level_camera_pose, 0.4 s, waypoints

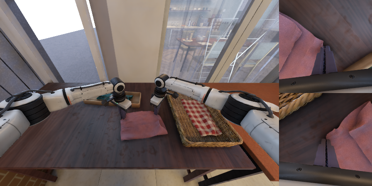R 117 520 410, 0 100 0, -59 0 -81, 2. L -110 521 376, 0 100 1, -81 -1 59, 3. Base. Head 0 40. Camera 534, 0 64 77, 100 0 0
R529630352500600500441500419002 L473630344500600501419499559003 B500500500 E500500

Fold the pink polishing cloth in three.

R529630352499600500442499419000 L473631343500600500420500560004 E500499
